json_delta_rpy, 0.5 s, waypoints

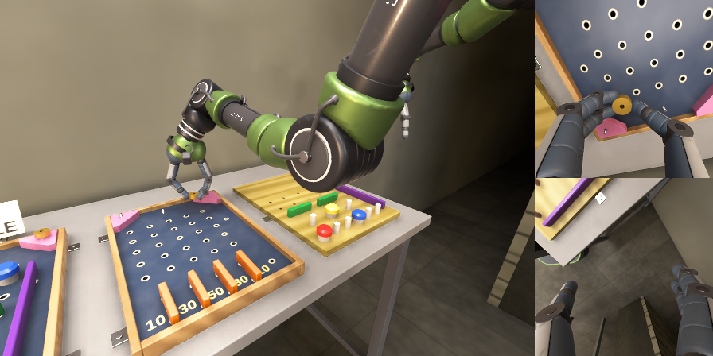R 686 -51 185, 0 0 -100, 100 0 0, 126, tips 0 -75 146, 12 74 147, -12 74 147. L 462 572 68, 0 -3 -100, -15 99 -3, 17, tips 0 17 144, 12 -16 146, -12 -17 146. Base. Camera -129 412 336, 93 -5 -36, -5 -100 0

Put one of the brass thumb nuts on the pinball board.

{"right": {"position": {"x": -0.1, "y": -0.2, "z": 0.0}}, "left": {"position": {"x": -19.4, "y": 136.1, "z": 0.3}, "rotation": {"roll": 0.1, "pitch": 0.1, "yaw": 17.9}, "grip": 0.02, "thumb": {"thumb_x": 0.0, "thumb_y": -8.3, "thumb_z": -2.7}, "index": {"index_x": 0.0, "index_y": 7.4, "index_z": -2.3}, "middle": {"middle_x": 0.0, "middle_y": 7.6, "middle_z": -2.3}}, "base": {"forward": 0.1, "left": 0.0, "turn_left": 0.0}}
